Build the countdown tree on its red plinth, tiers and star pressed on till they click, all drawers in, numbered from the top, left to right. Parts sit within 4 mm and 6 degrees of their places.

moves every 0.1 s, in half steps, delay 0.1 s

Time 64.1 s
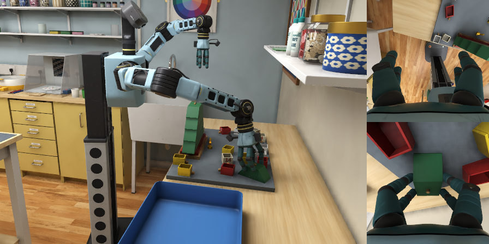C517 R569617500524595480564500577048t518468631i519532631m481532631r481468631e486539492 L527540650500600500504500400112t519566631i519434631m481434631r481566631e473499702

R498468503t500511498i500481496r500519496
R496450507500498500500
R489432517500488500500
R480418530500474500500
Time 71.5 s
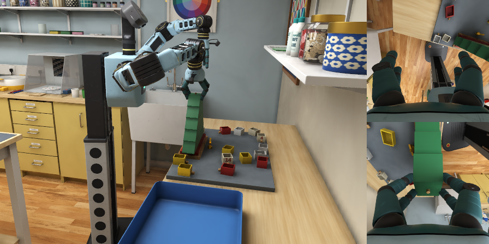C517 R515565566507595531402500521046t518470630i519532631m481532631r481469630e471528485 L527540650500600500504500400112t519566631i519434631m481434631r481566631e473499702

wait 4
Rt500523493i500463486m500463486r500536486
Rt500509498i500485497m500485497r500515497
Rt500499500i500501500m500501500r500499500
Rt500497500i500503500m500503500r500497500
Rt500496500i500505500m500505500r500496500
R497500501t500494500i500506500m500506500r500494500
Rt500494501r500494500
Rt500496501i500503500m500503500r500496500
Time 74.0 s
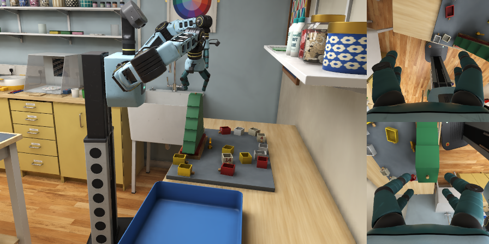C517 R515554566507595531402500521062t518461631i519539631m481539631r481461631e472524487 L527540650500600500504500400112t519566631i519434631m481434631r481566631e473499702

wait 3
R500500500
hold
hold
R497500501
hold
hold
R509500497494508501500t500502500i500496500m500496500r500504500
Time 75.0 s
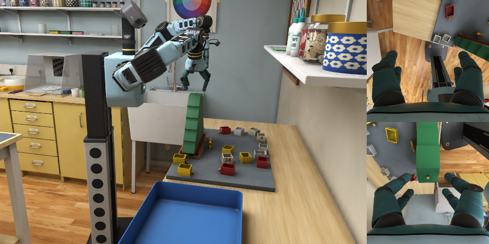C517 R515554566507595531402500521062t518461631i519539631m481539631r481461631e472524487 L527540650500600500504500400112t519566631i519434631m481434631r481566631e473499702

R526500491488518504500t500510499i500485499m500485499r500515499
R554504483476534508500t500504500i500493500m500493500r500507500e537466532
R578508477467550514500t500501500i500501500m500501500r500499500e555456551
R599520475458566520500e572448572
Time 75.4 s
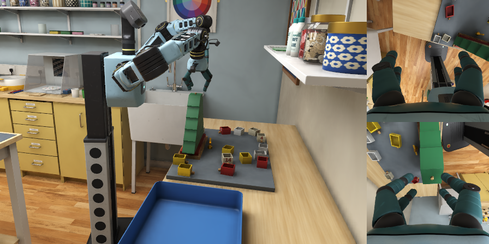C517 R518554564507596526404499529047t518467631i519530630m481530631r481470630e474522489 L527540650500600500504500400112t519566631i519434631m481434631r481566631e473499702

R605534476452578525500t500498500e585452593
R595558484449584533500e591466604
R575580492453586538500t500499500e593488610
R547606505457586543500e589514605
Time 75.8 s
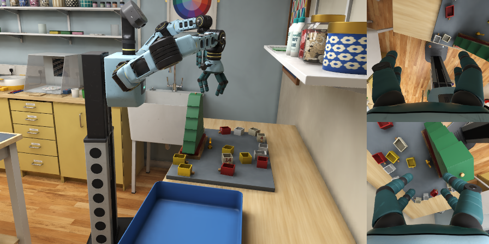C517 R534559560497600501422498563056t518464631i519536631m481536631r481464631e487515502 L527540650500600500504500400112t519566631i519434631m481434631r481566631e473499702

R522624514463584548500e583540596
R496638524469582549500e574564581
R478646526477578552500e560578564
R466648525484572549500
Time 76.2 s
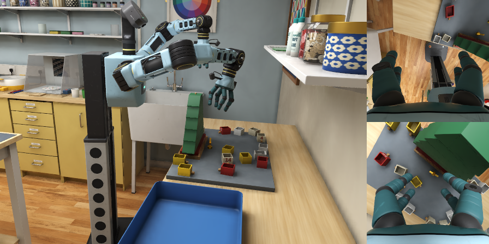C517 R540577561467594487460499592056t518464631i519536631m481536631r481464631e500519517 L527540650500600500504500400112t519566631i519434631m481434631r481566631e473499702

R463642523491564547500
R465626520496550538500
R471604514498538528500
R482574509501524517500e510552514
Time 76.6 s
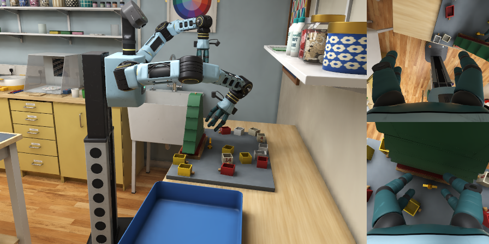C517 R534600565440580498496500600057t518464631i519536631m481536631r481464631e507534524 L527540650500600500504500400112t519566631i519434631m481434631r481566631e472499702

R488548504e505526511
R493526503e501514506
Re501504506
hold
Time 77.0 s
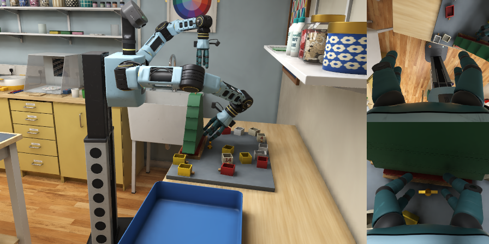C517 R532610567434575504507500600057t518464631i519536631m481536631r481464631e508540525 L527540650500600500504500400112t519566631i519434631m481434631r481566631e472499702

hold
R498498499
hold
hold
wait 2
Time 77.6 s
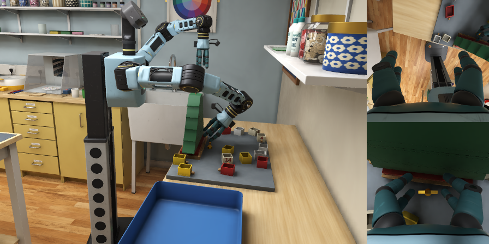C517 R532611567434575504507500600057t518464631i519536631m481536631r481464631e508540525 L527540650500600500504500400112t519566631i519434631m481434631r481566631e472499702

R498506499
R497516498501502498500
R497530498
R497540498
R497540498
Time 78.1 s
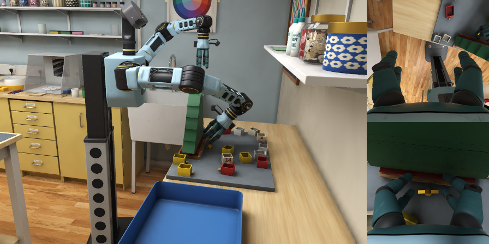C517 R532614567435576505508500600057t518464631i519536631m481536631r481464631e508541525 L527540650500600500504500400112t519566631i519434631m481434631r481566631e472499702

R497532501
R497520501
hold
hold
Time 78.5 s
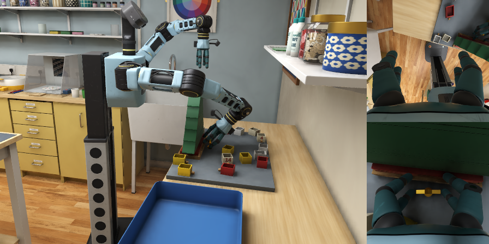C517 R532619567435576505508500600057t518464631i519536631m481536631r481464631e509545526 L527540650500600500504500400112t519566631i519434631m481434631r481566631e472499702

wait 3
Rm500492500r500508500
Rm500488501r500511502
hold
Rm500489501r500511501
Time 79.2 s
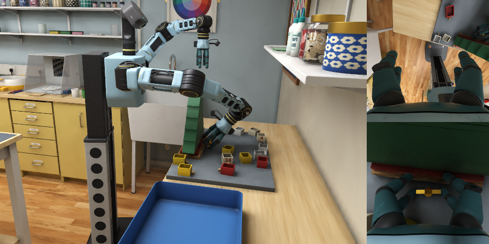C517 R532619567435576505508500600057t518464631i519536631m481531631r481469631e508545526 L527540650500600500504500400112t519566631i519434631m481434631r481566631e472499702

Rm500488500r500513500
Rm500487499r500513499
hold
Rm500490498r500511498
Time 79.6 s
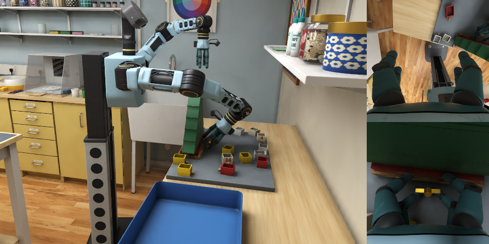C517 R532619566435576505508500600057t518464631i519536631m481519632r481481632e508545526 L527540650500600500504500400112t519566631i519434631m481434631r481566631e472499702

Rm500487497r500513497
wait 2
R497492501
R497482501
R498462499500502500500
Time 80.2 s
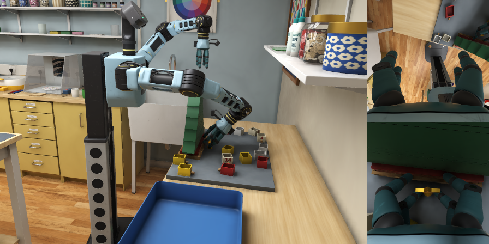C517 R532619567435576505508500600057t518464631i519536631m481518633r481482633e509545526 L527540650500600500504500400112t519566631i519434631m481434631r481566631e472499702

R502446497500504500500
R510438492500510500500
R519440486499514502500e496474495
R526456483499518502500
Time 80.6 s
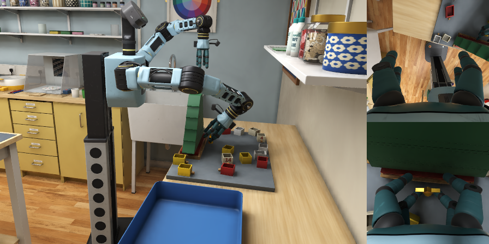C517 R533611566435576507511500599057t518464631i519536631m481518633r481482633e508542524 L527540650500600500504500400112t519566631i519434631m481434631r481566631e472499702

R526474483499518502500
R518494488
R510506492
R502508497
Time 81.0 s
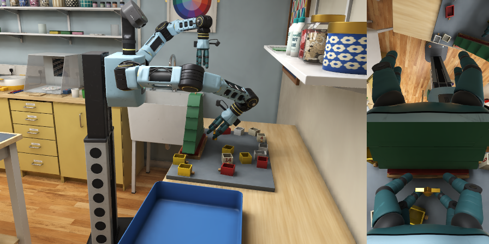C517 R537607564436575513520500598057t518464631i519536631m481518633r481482633e508540523 L527540650500600500504500400112t519566631i519434631m481434631r481566631e473498702

hold
R497502501
hold
hold
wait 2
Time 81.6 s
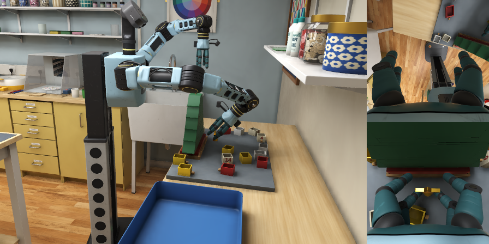C517 R537608564436575513520500598057t518464631i519536631m481518633r481482633e508541524 L527540650500600500504500400112t519566631i519434631m481434631r481566631e472498702

R498508499502500501500
R498518499502500504500
R501536498503498509500
R501548498504496512500
R501550498
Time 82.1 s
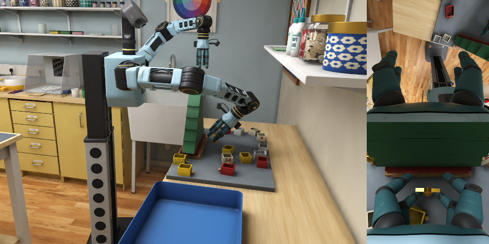C517 R538610563434574513520500598057t518464631i519536631m481518633r481482633e508543525 L527540650500600500504500400112t519566631i519434631m481434631r481566631e472498702

R498544499503498507500
R498532499
R497520501
hold
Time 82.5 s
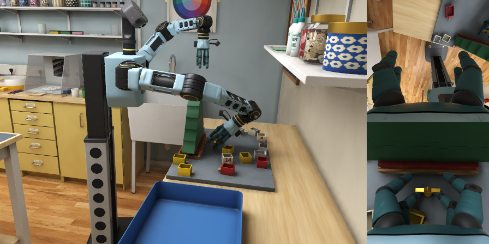C517 R538618563430570514518499598057t518464631i519536631m481518633r481482633e509550531 L527540650500600500504500400112t519566631i519434631m481434631r481566631e472498702

hold
hold
hold
Rm500494498r500506498
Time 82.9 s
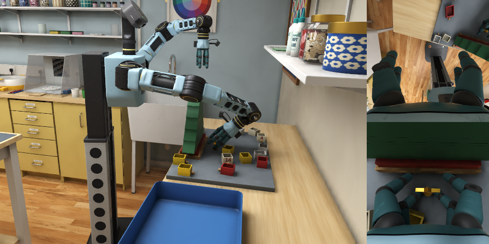C517 R538619563430570514518499598057t518464631i519536631m481518633r481482633e509551531 L527540650500600500504500400112t519566631i519434631m481434631r481566631e472498702

Rm500501500r500501500
Rt500498500i500502500m500502500r500498500
Rt500495500i500505500m500504500r500496500
Rt500493500i500507500m500512498r500487498
Rt500497500i500503500m500520497r500480497
Rt500503500i500498500m500516498r500484498
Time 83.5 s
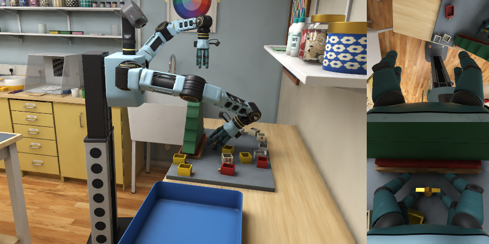C517 R538619563430570514518499598066t518458631i519541631m481525633r481475633e509551531 L527540650500600500504500400112t519566631i519434631m481434631r481566631e472498702

Rt500506500i500495500m500509499r500491499
Rm500502500r500498500
Rt500502500
Rr500501500
hold
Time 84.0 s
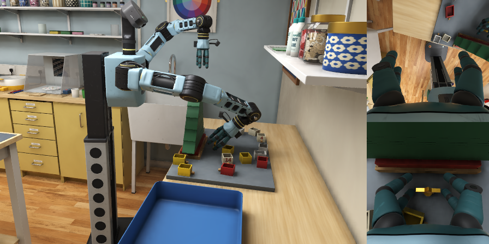C517 R538619563430570514518499598057t518463631i519537631m481537631r481463631e509551531 L527540650500600500504500400112t519566631i519434631m481434631r481566631e472498702

hold
hold
R497498498
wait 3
R496496499
R496488499
R496476499
R496458499
R497444498e501464491
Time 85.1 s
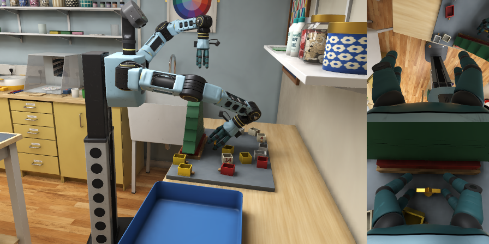C517 R538618563430570514518499598057t518463631i519537631m481537631r481463631e509550530 L527540650500600500504500400112t519566631i519434631m481434631r481566631e472498702

R497444501e502468494
R497452501e502472497
R497470501
hold
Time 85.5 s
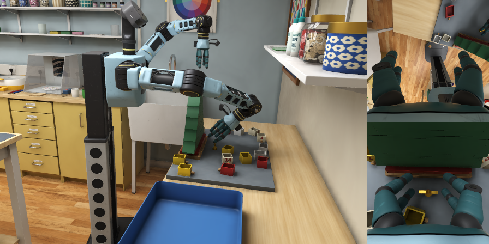C517 R538609563430570514518499598057t518463631i519537631m481537631r481463631e509545528 L527540650500600500504500400112t519566631i519434631m481434631r481566631e472499702

hold
hold
hold
R497496501499492494500t500512500i500488500m500488500r500512500
R502490501499482487500
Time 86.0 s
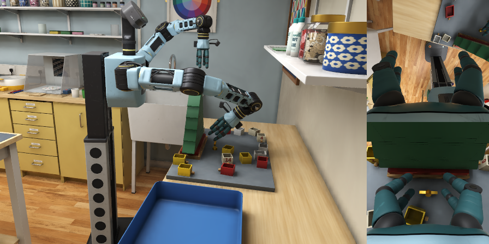C517 R538608563430570514518499598057t518463631i519537631m481537631r481463631e509544528 L527540650500600500504500400112t519566631i519434631m481434631r481566631e472499702

R505484503498464474500t500512500i500488500m500488500r500512500
R508478506498448463500t500505500i500492500m500492500r500508500
R511472505502432451500t500509498i500487497m500486496r500514496
R513470506507422442500t500505500i500496500m500495500r500505500e482428473
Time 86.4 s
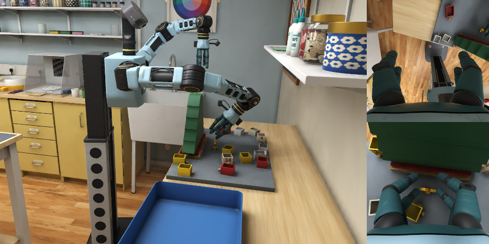C517 R539606563437578503502499600032t518476631i519525631m481525631r481475631e509539528 L527540650500600500504500400112t519566631i519434631m481434631r481566631e472499702

R516472506515416438500t500507498i500491498m500490497r500510497
R514474504521414440500t500516494i500477490m500476490r500524490
R511480502531412443500t500505499i500493498m500493498r500507498
R504484501537412448500t500496502i500506502m500507502r500493502e450478413
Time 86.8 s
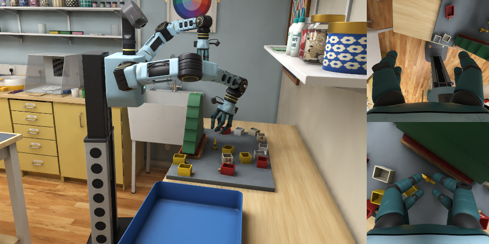C517 R542602564468594487459499591012t518485629i519514629m481513628r481488629e505529521 L527540650500600500504500400112t519566631i519434631m481434631r481566631e472499702

R496494502544414452500m500513505r500487505e442498403
R488502504549416456500
R482516505554420462500
R480528508554424469500i500502501
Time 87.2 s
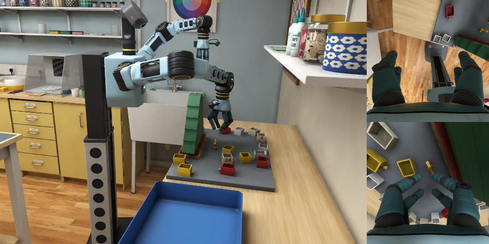C517 R544601564500600501420499561019t518482631i519517630m481517630r481483631e496527506 L527540650500600500504500400112t519566631i519434631m481434631r481566631e473499702

R481538507549438477500
R485544504539454485500
R491542503524472492500
R493534503514486497500e492520490
